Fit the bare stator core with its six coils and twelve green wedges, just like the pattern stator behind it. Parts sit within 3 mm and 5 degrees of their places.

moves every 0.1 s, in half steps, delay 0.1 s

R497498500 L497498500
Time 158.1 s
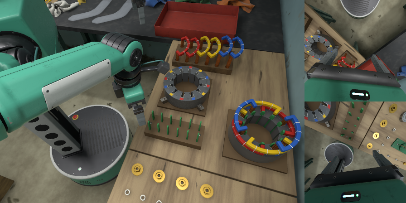C554 R476622326500600500530500405110e421538256 L475611437500600500469500595110e432566518

R497492500
R497482500
R496466502 L497498503
R496448502
R499434502
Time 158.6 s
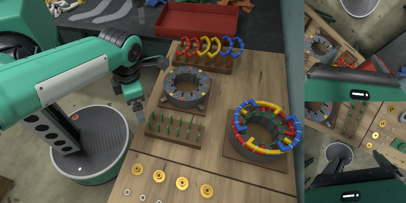C554 R476615326500600500530500405110e419537256 L475611437500600500469500595110e432566518

R499426502e480476509
R497428500e481474511
R497432500
R497446500
R499462502
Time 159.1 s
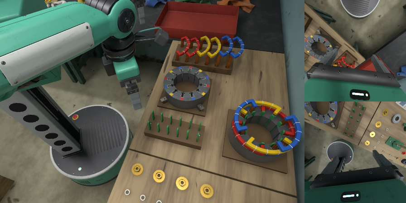C554 R476599326501600500530500405110e414532258 L475611437500600500469500595110e432566518

R499480502
R499490502
hold
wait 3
R494498501
R493496502
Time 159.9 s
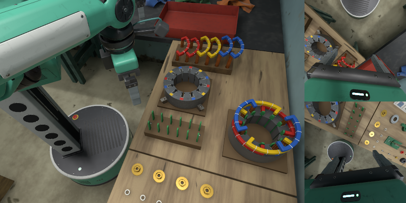C554 R476595326500600500530500405110e413531258 L475611437500600500469500595110e432566518

hold
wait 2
B500500499
B501501492
B504502481
B507503467
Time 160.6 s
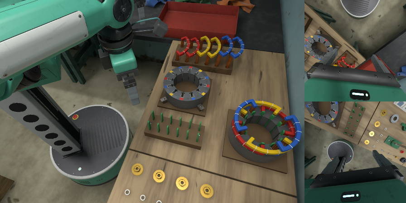C554 R475595324500600500528500404110e410531257 L476611436500600500471500596110e436566517

B509504455
B511506445
B513507435
L496498502 B514507429
B514507426
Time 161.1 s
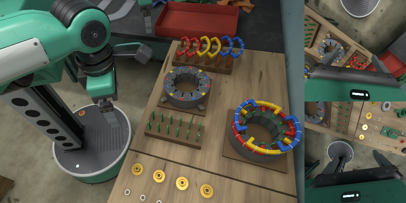C554 R464595307500600500509500400110e385531254 L487611416500600500490500599110e465566502

B515507423
B515507424
B514506426
B513506433
B512506440
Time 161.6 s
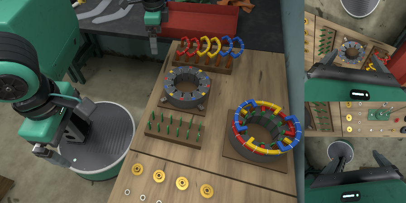C554 R443595286500600500481500402110e353531256 L494611385500600500517500599110e497566474

B510505450
B507504462
B505503474
R497498503 B502501487
hold
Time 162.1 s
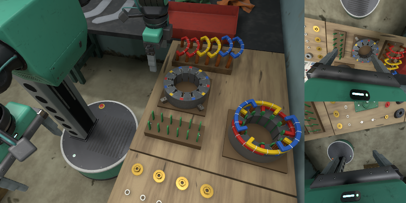C554 R430595278500600500468500405110e339531261 L495611368500600500531500595110e508566459

hold
hold
hold
L506506518500498500460
L515514538500494500460
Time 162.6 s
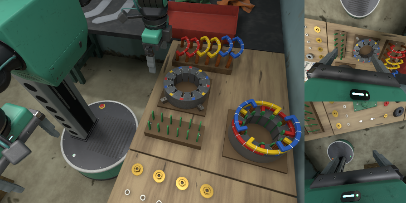C554 R429595277500600500467500406110e338531261 L495611368500600500532500595107e509566460

L525522564500484500460
L534530582500470500460
L541538595500452500474
L545540603500436500500
L545540606500428500500e473520607
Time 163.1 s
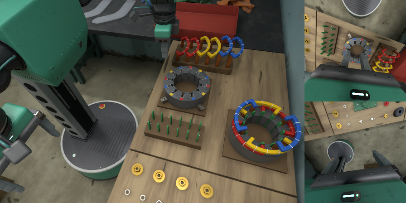C554 R429595278500600500467500406110e338531261 L504619387500600500504500600032e506572482

L545542606500426500500e467516602
L545542606500426500500
L547540605500428500500
L547540605500428500500
L545540603500428500500
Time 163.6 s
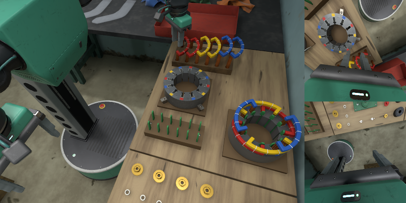C554 R429595278500600500467500406110e338531261 L516631415500600500440500580032e496578508

L545542603500430500500
L545542600501434498500e454518563
L540544591501450498500e459512551
L534544576500468500500
L522540549500482500500
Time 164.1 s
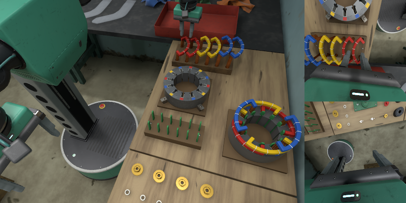C554 R429595278500600500467500406110e338531261 L528643441500600500406500535032e484583524

L511530524
L501518508
L499504502
hold
hold
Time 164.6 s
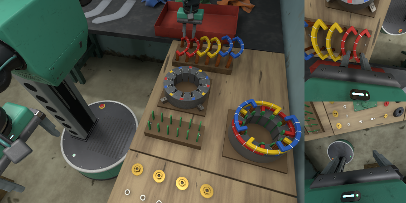C554 R429595278500600500467500406110e338531261 L530649446500600500405500530032e483585525

hold
hold
L497498500
L497496500
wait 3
L498518499
L497538497
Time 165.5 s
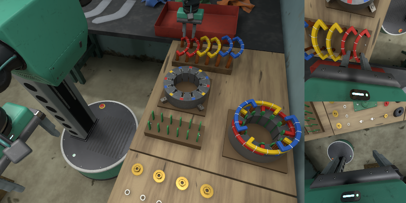C554 R429595278500600500467500406110e338531261 L530650446500600500405500530032e483585525

L495554496
L497556495500498500500
L497550497
L498540499500500500500
L497524500
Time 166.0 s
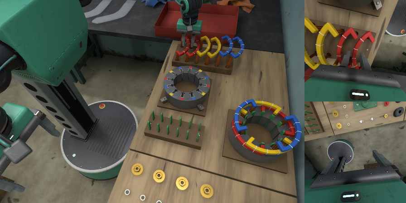C554 R430595278500600500467500406110e338531261 L530662445500600500404500530032e484589524

L497508500500500500468
hold
hold
hold
L499496502
L499480502
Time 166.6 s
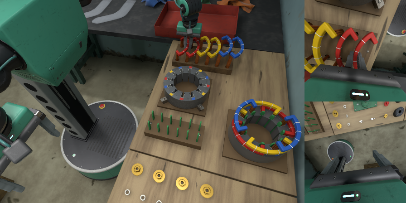C554 R429595278500600500467500406110e338531261 L530665445500600500405500530013e485590524

L499458502
L497436500e499474504
L497420500
L499398502
L499386494500502500500
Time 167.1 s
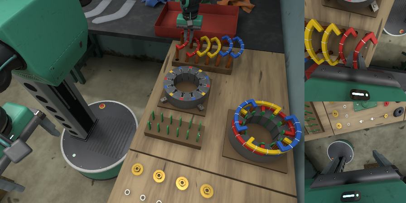C554 R429595278500600500467500406110e338531261 L530650445500600500405500530013e483584525

L500394469500504500500
L502412437500508500500
L503448404502520501500e559470424
L503478382500532500500
L502494373500540500500
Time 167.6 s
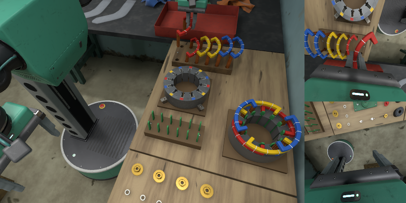C554 R429595278500600500467500406110e338531261 L531629430500600500408500540013e494577511

L502496376500544500500
L502496376498544499500
L502496373498544499500e545492387
L502498373498544499500
L504498374500544500500
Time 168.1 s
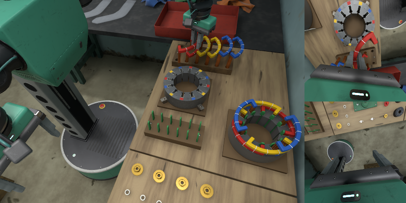C554 R429595278500600500467500406110e338531261 L532629396500600500431500573013e507576482

L504502374500538500500
L504508380498532499500
L503532407498520499500
L501554442498508499500
L500556477
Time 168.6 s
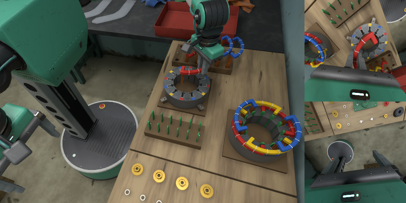C554 R429595277500600500467500406110e338531261 L533632368500600501453499588013e510578457

L500542497
L499522504
hold
hold
hold
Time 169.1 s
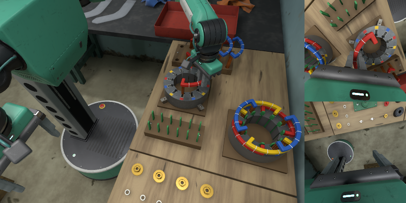C554 R429595278500600500467500406110e338531261 L534642364500600500454500589013e511583454

hold
hold
L499498504
L498498506
hold
hold
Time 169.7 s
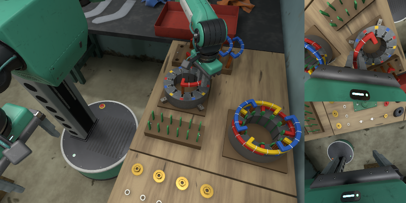C554 R429595277500600500467500406110e338531261 L534642365500600500454500589013e511583455

hold
L499502502
L499510502
L499514502
L499512502
L499512502
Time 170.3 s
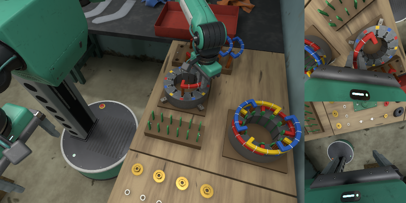C554 R429595277500600500467500406110e338531261 L534645365500600500454500589013e511585454

L499514504
L499522504
L499530502
L499540502
L497546503
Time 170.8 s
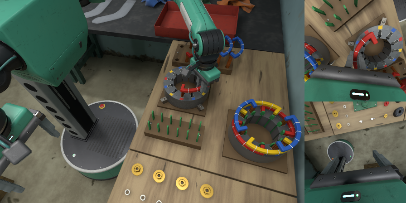C554 R429595277500600500467500406110e338531261 L534653364500600500454500589013e511589454

L497544503
L499538502e499516492
L500524503e499506494
L497514503
L497504503
